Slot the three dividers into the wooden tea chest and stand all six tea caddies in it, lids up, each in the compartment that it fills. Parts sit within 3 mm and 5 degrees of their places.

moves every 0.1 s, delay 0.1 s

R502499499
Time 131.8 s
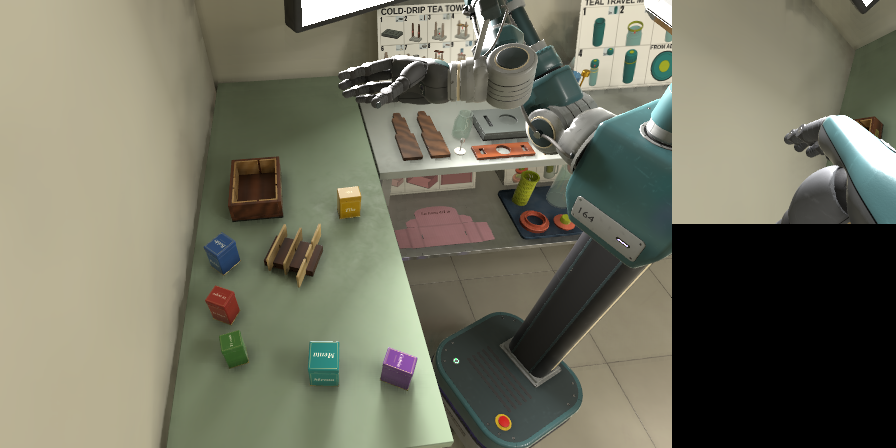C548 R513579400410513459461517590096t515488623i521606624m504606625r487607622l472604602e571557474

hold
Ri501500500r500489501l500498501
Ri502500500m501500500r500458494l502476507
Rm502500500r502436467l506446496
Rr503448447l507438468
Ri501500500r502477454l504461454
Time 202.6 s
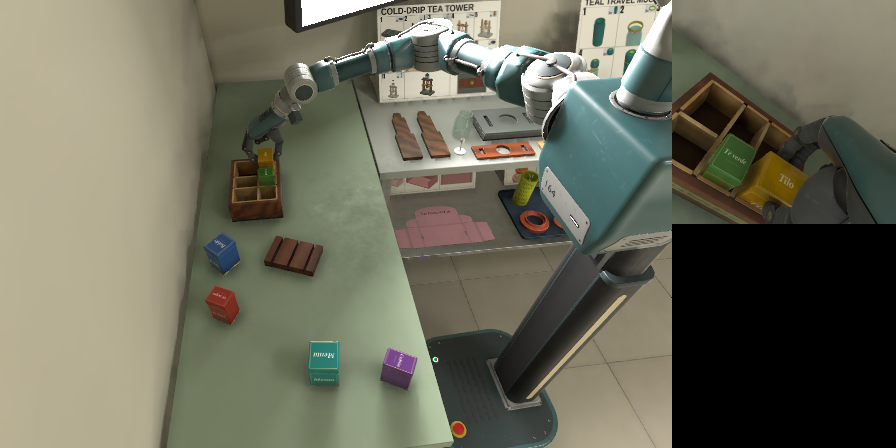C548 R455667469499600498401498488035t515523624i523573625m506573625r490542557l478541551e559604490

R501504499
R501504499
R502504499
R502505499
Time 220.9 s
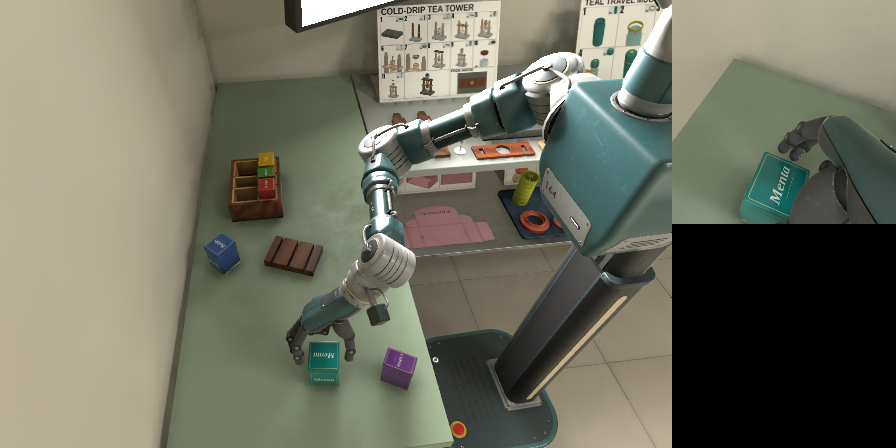C548 R496675333501594467400501501071t515504624i524590626m506590625r490540566l479539560e531638432

R501500500t500511500i500489500m500489500
Rt500504500i500499500m500498500
R501500499t501509499i499498499m500497499r500501498l500500498
Rt501516498i499496499m500495498r500500497
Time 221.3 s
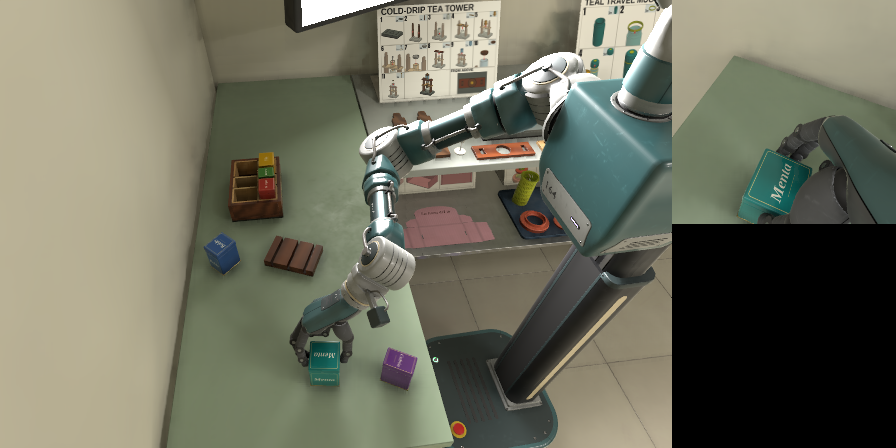C548 R496675334500594467400501501053t515512624i524581626m506580625r490540566l479539560e531638432

R501498499t501516498i499493499m500493498l501500497
R501490500t501517498i499490500m500490499r500500497e496493500
R500479501500501500500m500489499r500500497l501501497e493489501
R497465507500503500500r500500497e491484503
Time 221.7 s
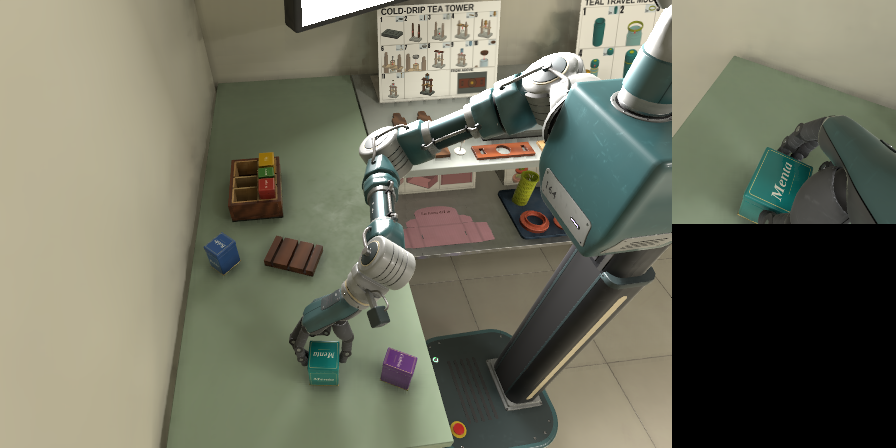C548 R496673334500594467400501501051t515514624i523581625m506581625r490540562l479539557e530636432

R494455514500505500500i500491499r500500497l500500498e491482507
R489457529500509501500t500517498i500492499m500491498r500500497l500500498e494481516
R485466542501513500500t500516498i500493499m500492498l500500498e498484525
R481479552501516500500r500501498l500501498e504489532
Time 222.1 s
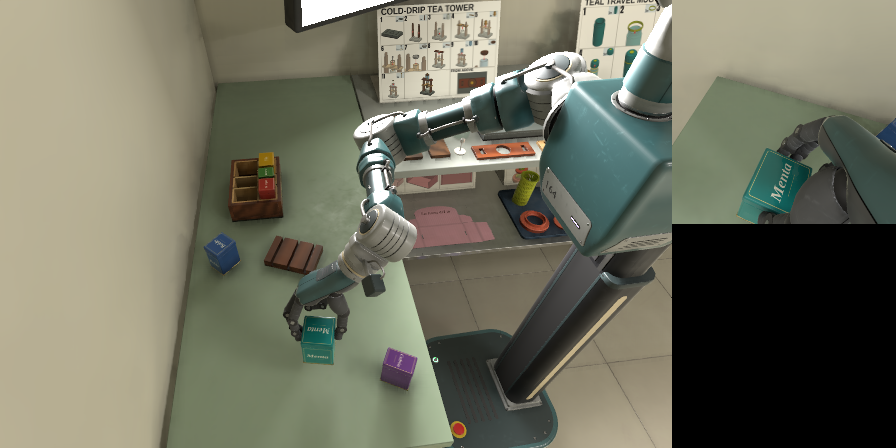C548 R493657342497594467401500511051t515514624i524580626m507580626r491540559l479540554e527629438

R479489554500517500500t501515498i499494499m499493498e508493534
R479496556500517500500r499501498l500501499e511493535
R479496556501517500500r499501499l500501499
R479496556501518500500
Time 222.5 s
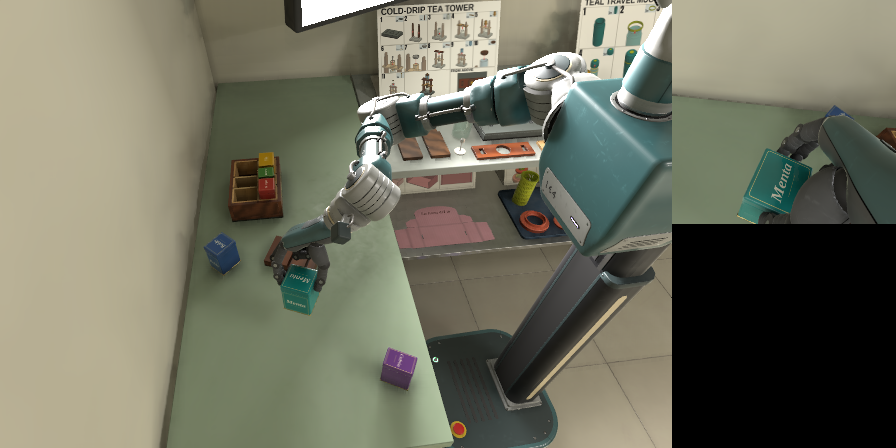C548 R483652366489594469406501535051t514514624i523580625m506580625r490541557l479541552e531626453

R479496556500518500500t501516498m500492499r500502499l500501499
R479496556500518500500m500492498e514492528
R479496556501518500500i500493499e512489525
R478495556501518500500e512489523
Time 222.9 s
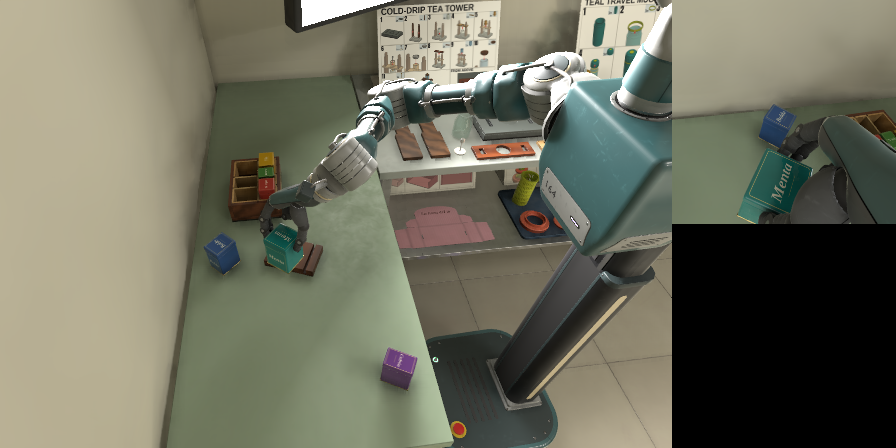C548 R475651386483594472416501555051t514514624i523580625m506580625r490542556l478542551e535624461

R479496556501517500500e512490521
R479496556501517500500e511491518
R479495556501518500500e509492515
R478495556500518501500e507492512
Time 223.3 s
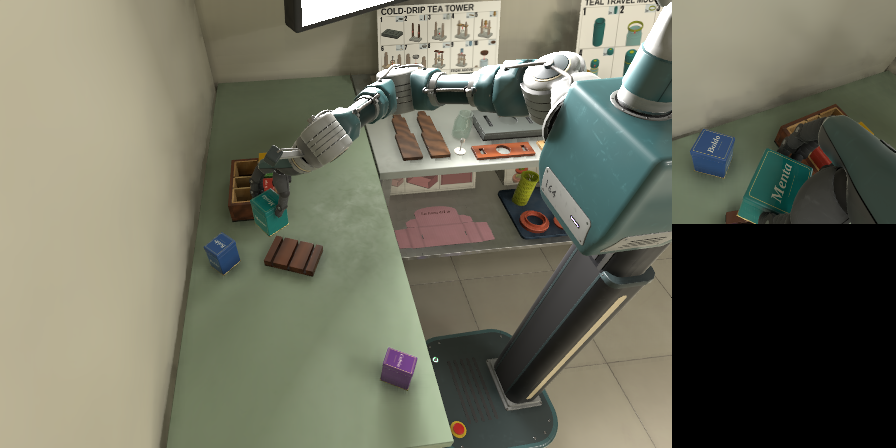C548 R464649413476595478435501576051t514514624i524580625m506580625r490543556l478542551e541619471

R479496556500518501500e505492509
R479495556501518500500
R479494555501518500500
R479495555501518501500
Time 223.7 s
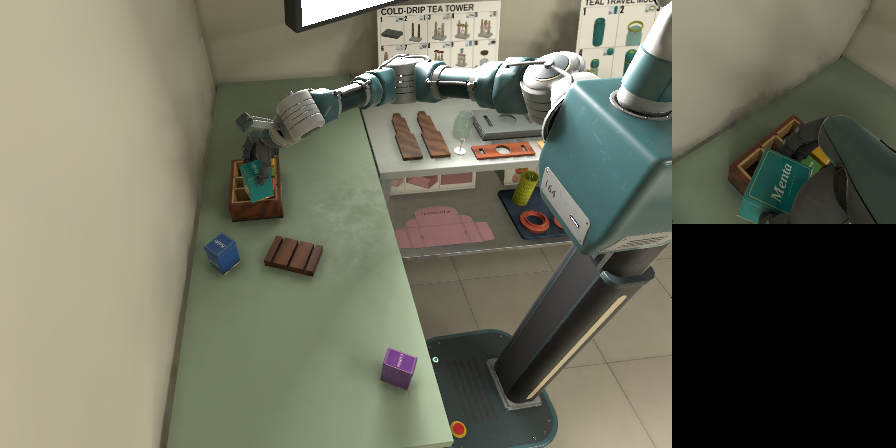C548 R454648437471595485457501590051t514514624i524580625m506580625r490543556l478542551e542616474

R479495555501517501500
R480497553501516500500e493493496
R482499547501515500500e491492494
R488506532501511501500e492498493
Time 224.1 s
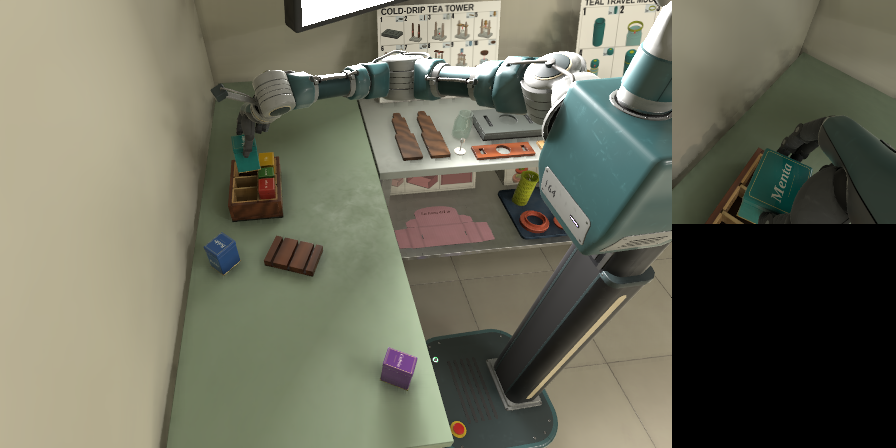C548 R445647458469595492477501597051t514514624i524580625m506580625r490543556l478542551e541614474

R494513516500506501500
R499511504
R501504500
hold
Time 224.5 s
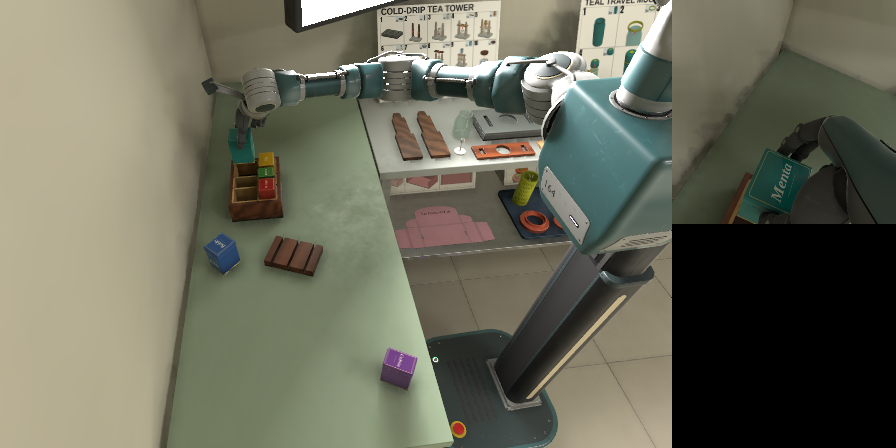C548 R441651468468595495488501599051t514514624i524580625m506580625r490543556l478542551e539614472

R502499499501500500500
hold
hold
R501500498
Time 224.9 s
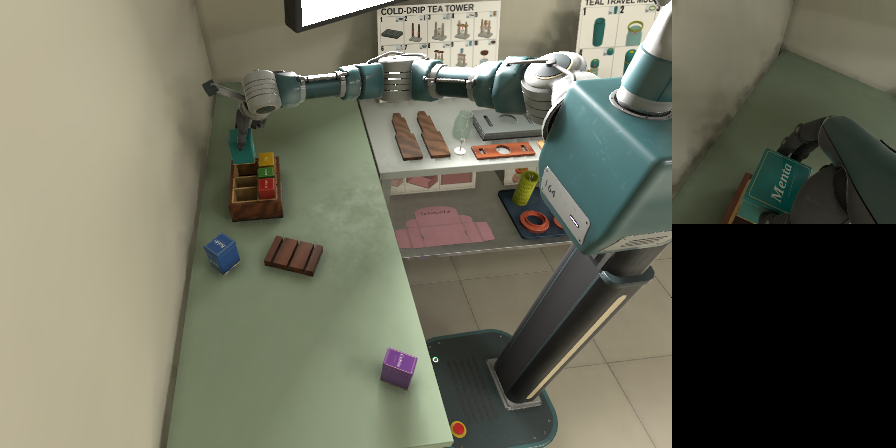C548 R441651468468595496488500599051t514514624i524580625m506580625r490543556l478542551e539615472

R501503498
R501505498500499500500
R501505498
R502504499
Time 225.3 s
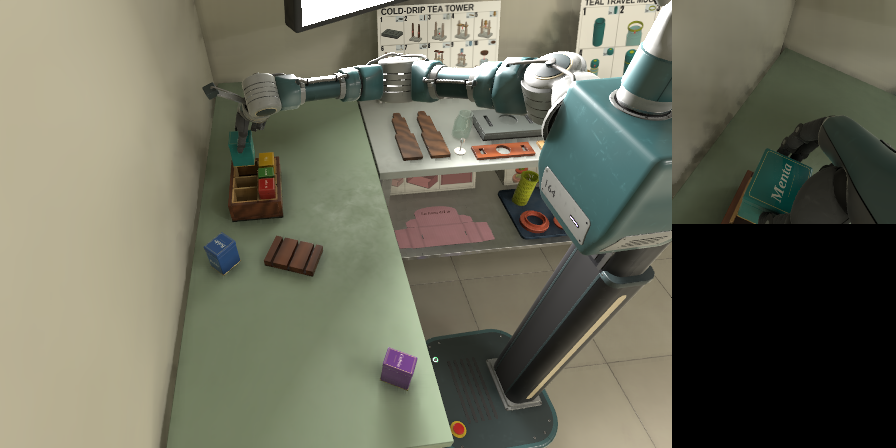C548 R441653467468595495487501599051t514514624i524580625m506580625r490543556l478542551e539615471

R502504499
R501504499
R501505499
R501505499
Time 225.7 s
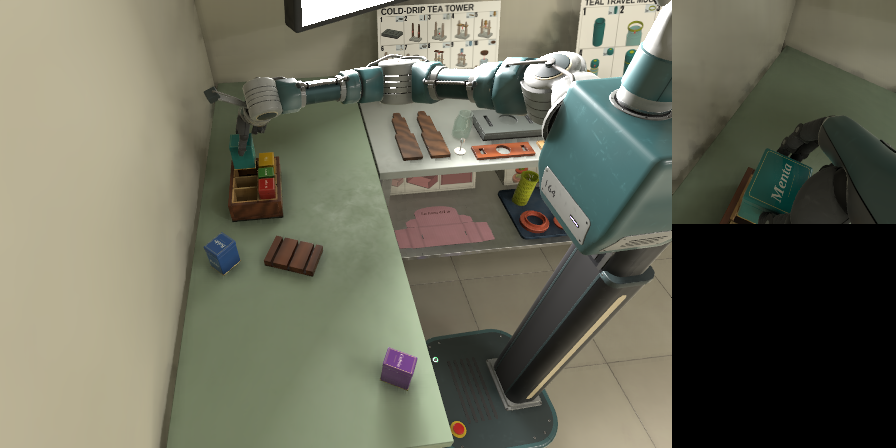C548 R441655467468595495487501599051t514514624i524580625m506580625r490543556l478542551e540616471

R502504499
R502504499
R502504499
R501505499
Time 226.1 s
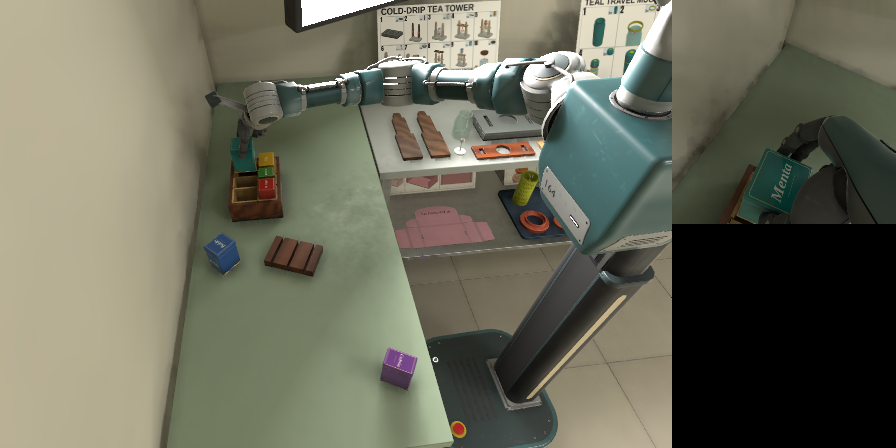C548 R441658467468595495487501599051t514514624i524580625m506580625r490543556l478542551e540617471

R501505499
R501504499
R502504499
R502504499
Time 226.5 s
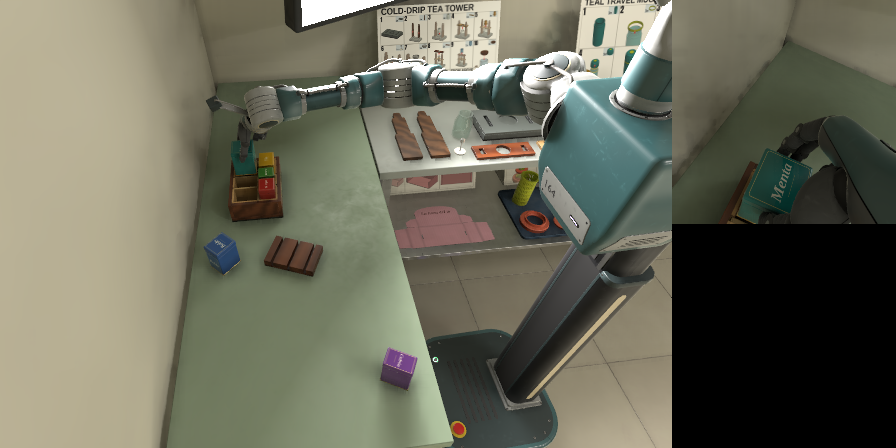C548 R441660467468595495487501599051t514514624i524580625m506580625r490543556l478542551e540618471

R502504499
R501504499
R501505499
R502505499
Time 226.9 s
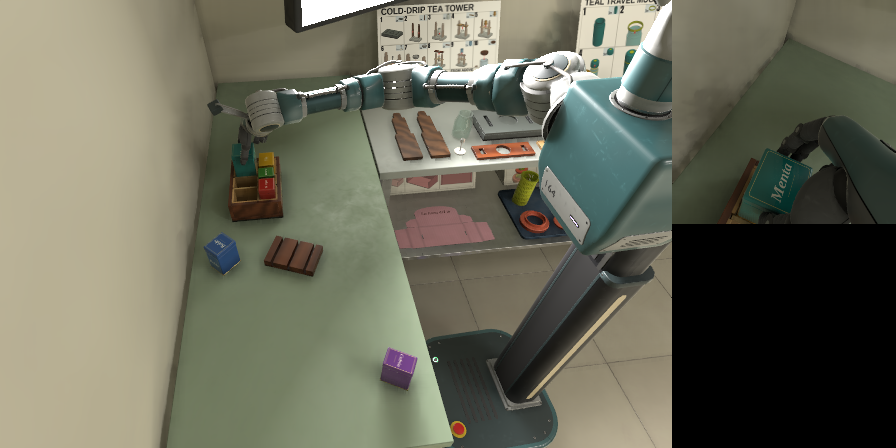C548 R441662467468595495487501599051t514514624i524580625m506580625r490543556l478542551e540619471

R502505499
R501504499
R501504499
R501504499
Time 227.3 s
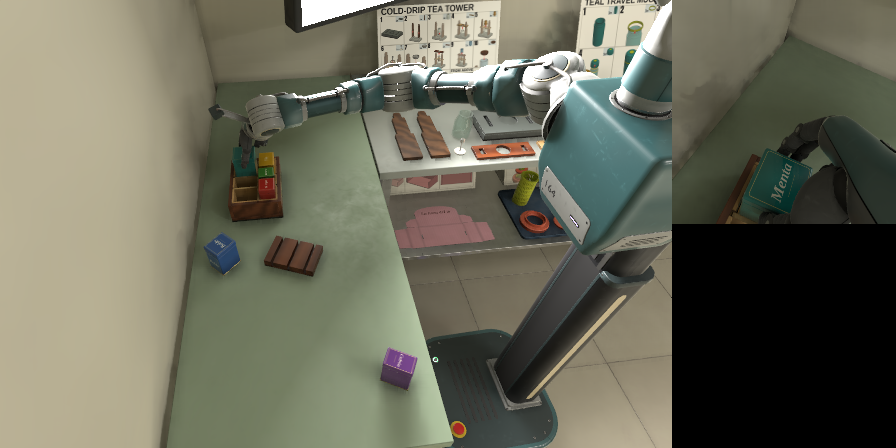C548 R441665467468595495487501599051t514514624i524580625m506580625r490543556l478542551e540620470

R502504499
R502504499
R502504499
R501505499
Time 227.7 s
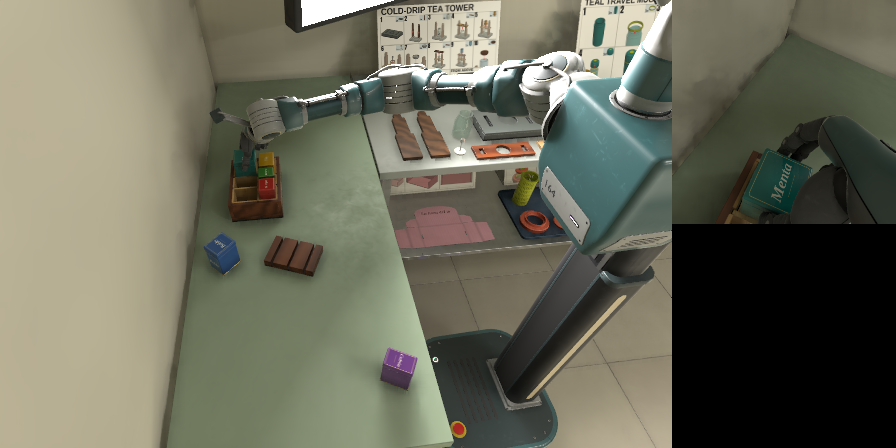C548 R441667467468595495487501599051t514514624i524580625m506580625r490543556l478542551e541621470

R501505499
R501505499
R502504499
R502504499
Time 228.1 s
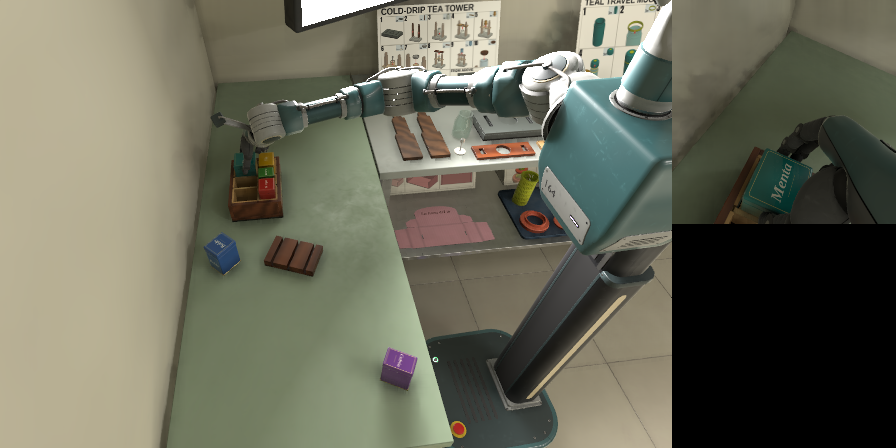C548 R441670467468595495487501599051t514514624i524580625m506580625r490543556l478542551e541622469

R501504499
hold
hold
Rt501513499i500495500m500494499
R501500499t500504500i500498500m500498500
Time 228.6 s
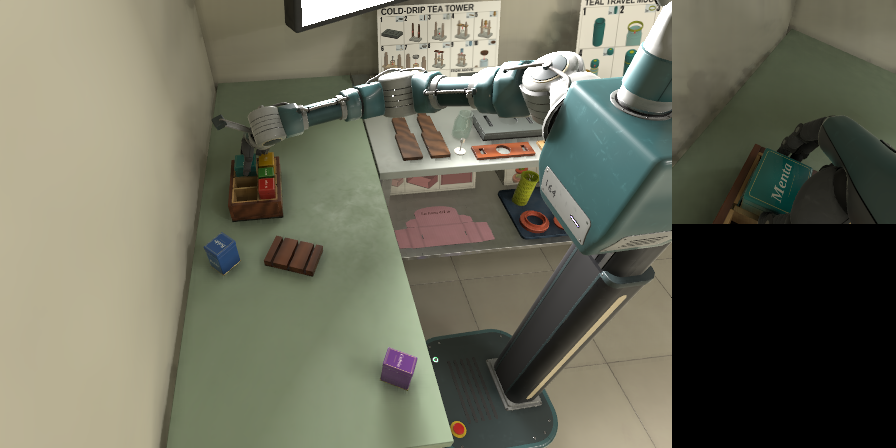C548 R441671467468595495487501599051t514514624i524580625m506580625r490543556l478542551e541622469

Rt500499500i500501500m500501500
Rt500498500i500501500m500501500
Rt500498500i500502500m500502500
Rt500498500i500502500m500502500
Rt500495500i500505500m500505500r500499501l500499501
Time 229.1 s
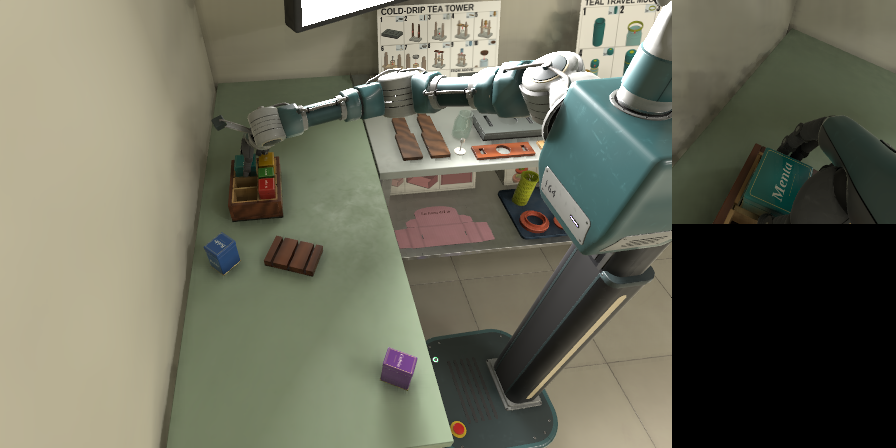C548 R441671467468595495487501599056t514511625i524582625m506582625r490543556l478542551e541623469

Ri500504500m500505500r500497503
Rm500503500r500498506l501498505
Rl500499504
R502497500t501500500l501498504
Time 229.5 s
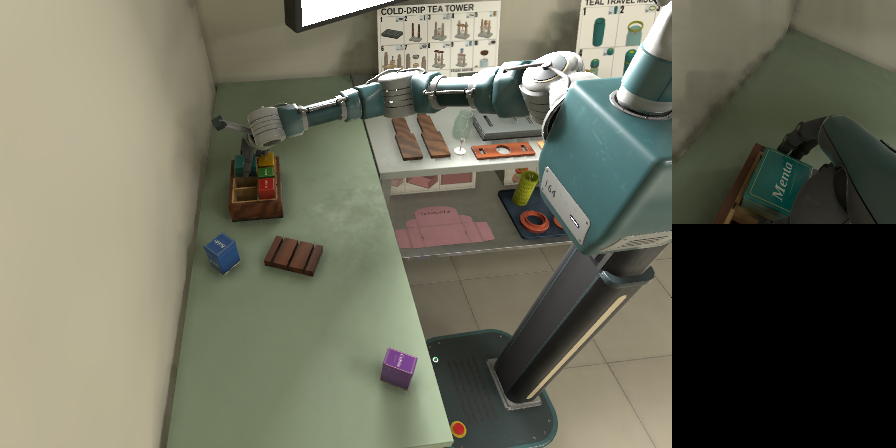C548 R441671467468595495487501599064t514507625i524586625m506587625r490540560l478540554e541623469

R501489500r500500502l501498503
R501479498i500499500r500500504l501499504e498490503
R500465493500498500500t500501500m500499500r500500502l500500502
R500459485500495500500r500500502
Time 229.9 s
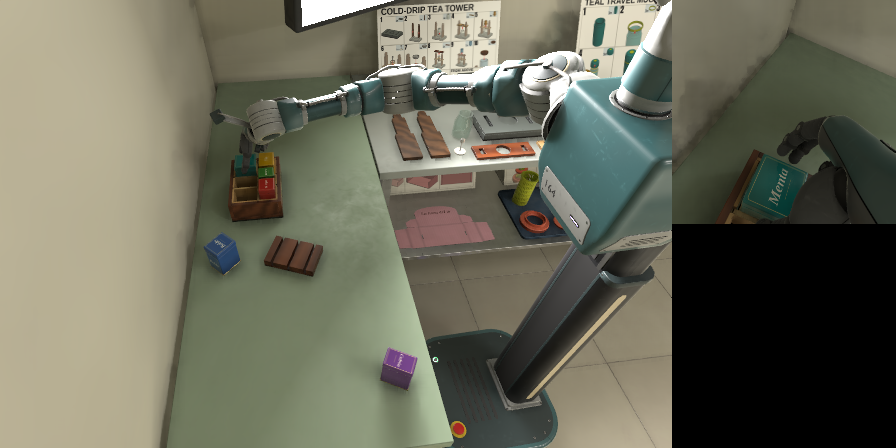C548 R441664466468594495486501599064t515507624i524586625m506587625r490540565l479538559e540619470

R499468468499489500500r500500501l500501501
R497485452499484500500
R496499442500481501500
R496505440500480501500e493505489
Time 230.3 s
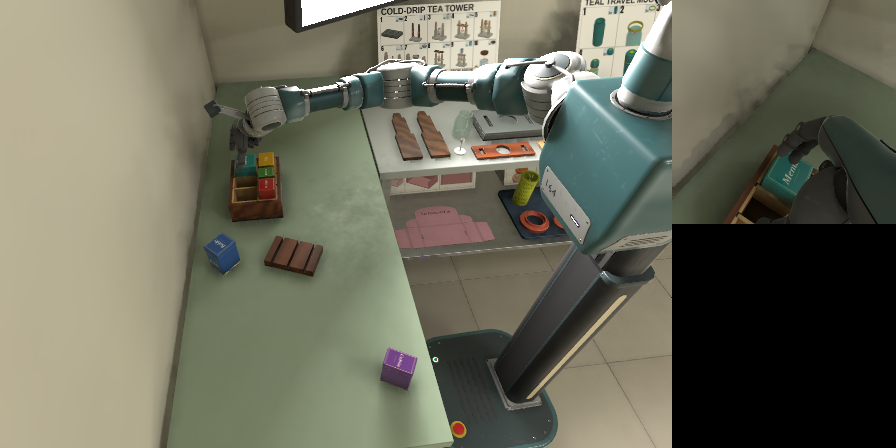C548 R440655452469594489470501595063t515508625i524586625m506586625r490540566l479539559e539618470

R497507440499480501500e492505488
R497506440499480501500e492506486
R497508440499480501500e491508483
R496508440499480501500e490507481
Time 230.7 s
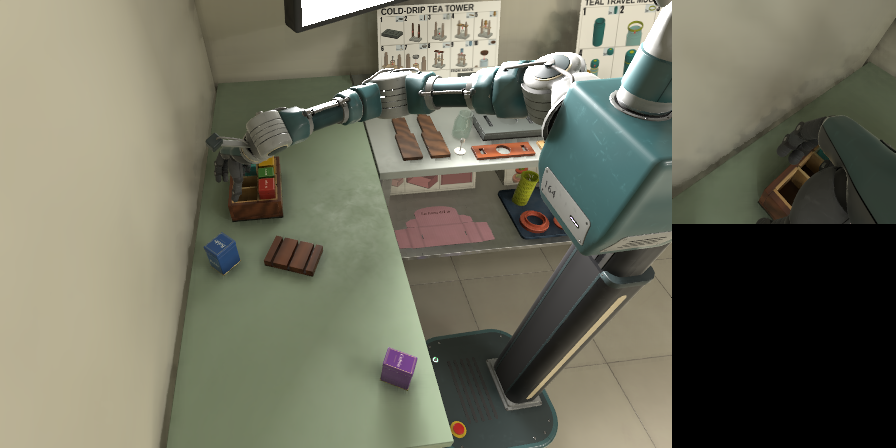C548 R439658426472594480444501583063t515508625i524586625m506586625r490540566l479539560e536620464

R496507444499481501500
R497506449499482501500
R498504460499486501500
R500503471500491501500
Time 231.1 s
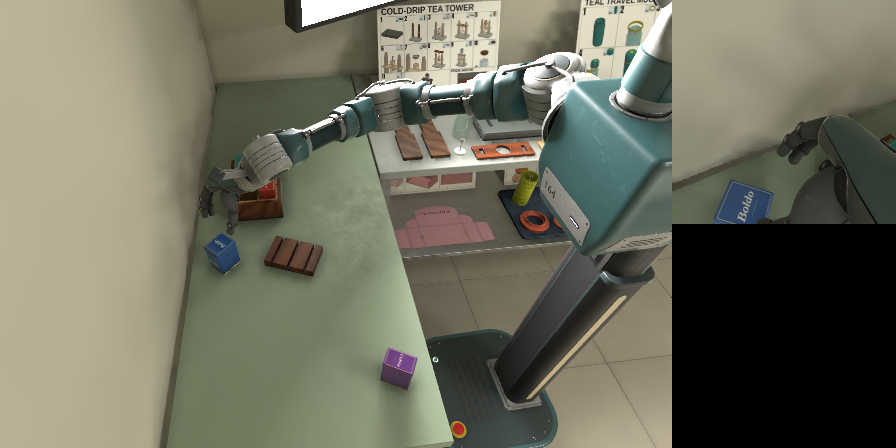C548 R437662404478593472424501565063t515508625i524586625m506586625r490540566l479539560e532623456

R501501485500495500500
hold
hold
hold
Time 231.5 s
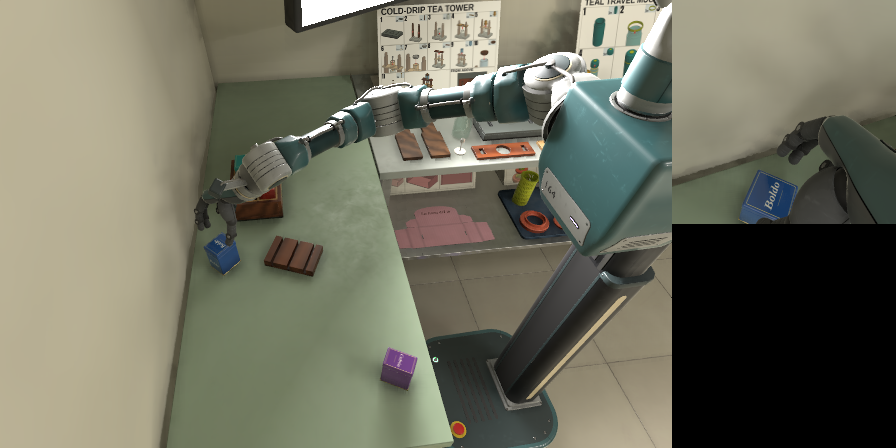C548 R437662399479593471420501560063t515508625i524586625m506586625r490540566l479539560e530624453

R500507499
R500516500500500501500
R500522500
R501521500e502506498
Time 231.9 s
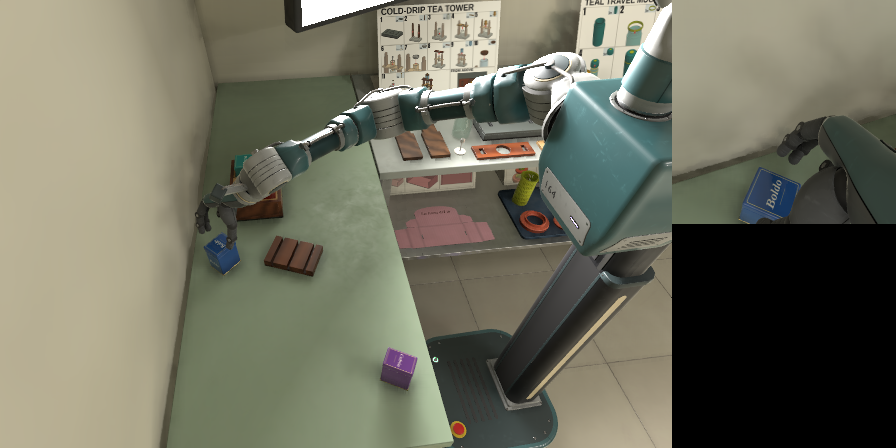C548 R437667399479593471420501560063t515508624i524586625m506586625r490540566l479539560e531625453

R501519500
R501516500t500502500i500497500m500497500
R501510499t500508500i500491500m500492500
R501504499t500512500i500488500m500488500
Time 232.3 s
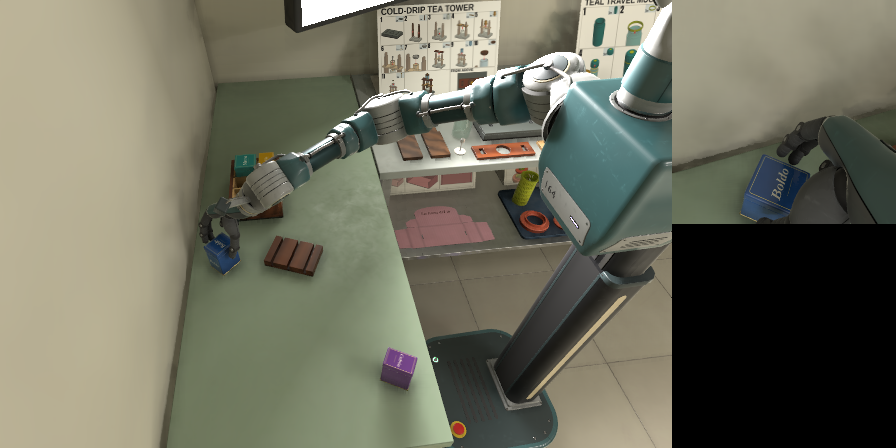C548 R436674399479593471420501560061t515509625i524584625m506585625r490540566l479539560e532628452

Rt500511500i500493500m500489500
Rt500503500i500495500m500495500
Ri499499500m500500499
Rt501508498i499495499m500497498r500500498l500500498
R502497500t501516497i499493499m500494498r500500497
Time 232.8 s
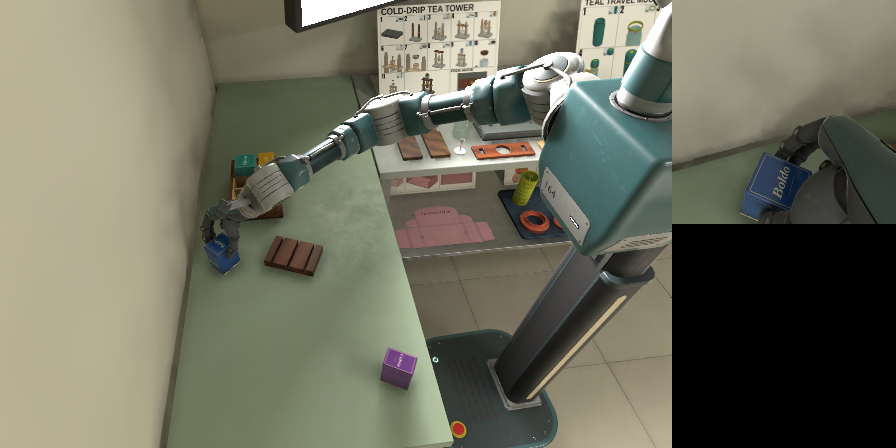C548 R436675399479593471420500560044t515516625i524575625m506575625r490540566l479539560e532628452

R502490500t501517497i499492499m500493499l501500497
R502481502499501500500t501517497i499490498m500491498r500500497
R503470508499505500500r500500497l501501498
R505463515500509500500l501500498
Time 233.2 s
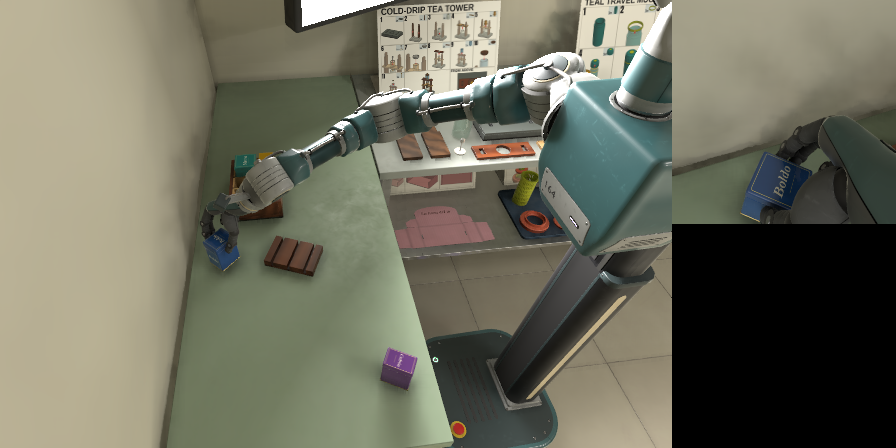C548 R437670400478593470421501561041t515518624i523574625m506574625r490540562l479539557e532627453

R507466527501515500500r500500497l500500498e500487511
R509474537500520499500e502488513
R510482543500523499500r500501497l500500498e504491513
R510486543500524500500e504494511
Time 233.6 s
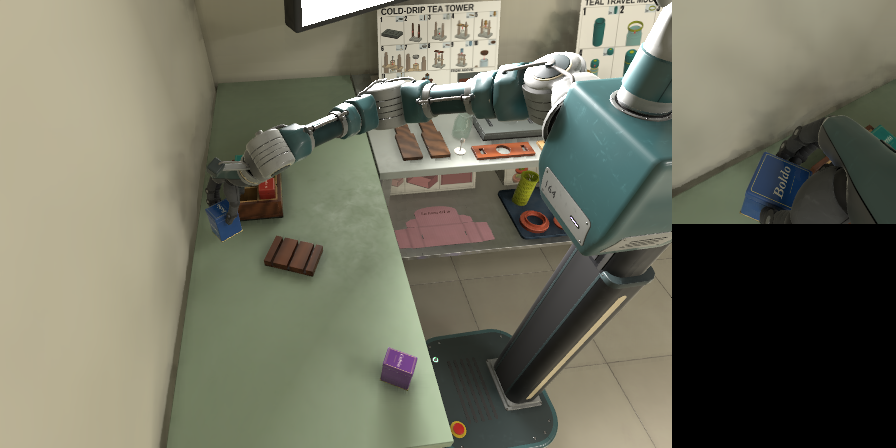C548 R439658412473593476437502578041t515518624i523574625m506574625r490540559l479540554e532623457

R510488543501525500500r500501498l500501498e504495509
R510488542501524500500e503496507
R510489540501523500500e502495506
R509490536500520500500i500491499r499501499l500501499
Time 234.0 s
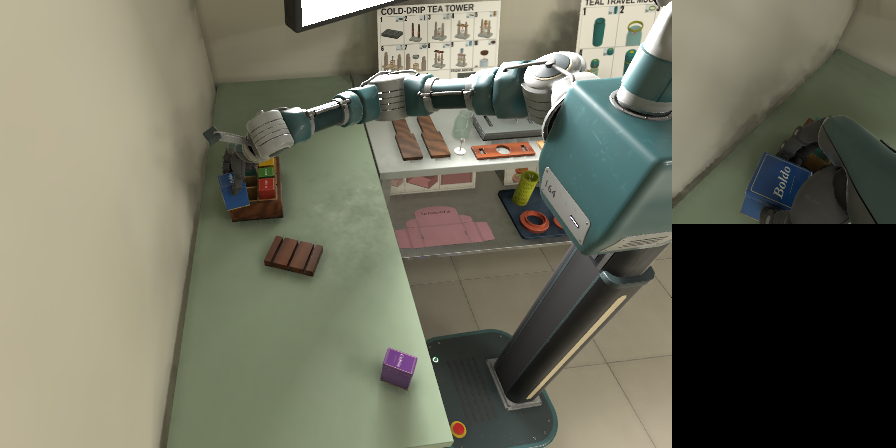C548 R443653431466593487467501594041t515518624i523574625m506574625r490541557l479540552e534620462

R507492527500516500500
R505494519500511500500
R503496509
R502498503501502500500
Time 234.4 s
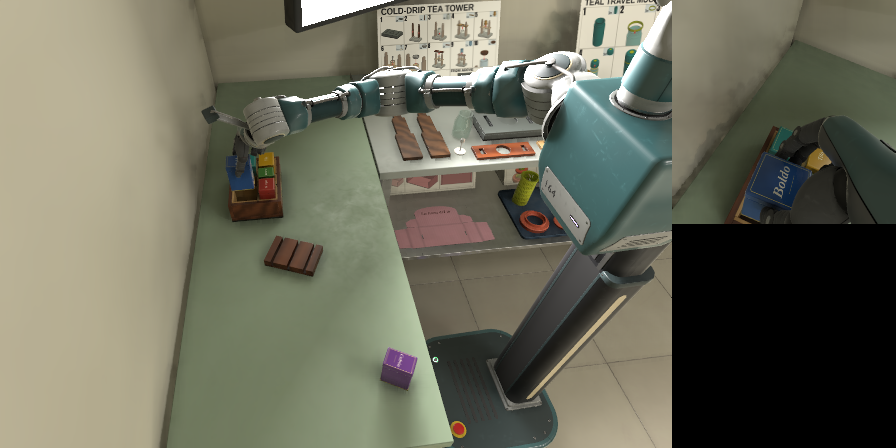C548 R445650442464593494487502599041t515518624i524574626m507574625r490542556l478541551e535619464

R501499499
Rt501515497i499492498m499492498r500501499
hold
R501501498m499493499
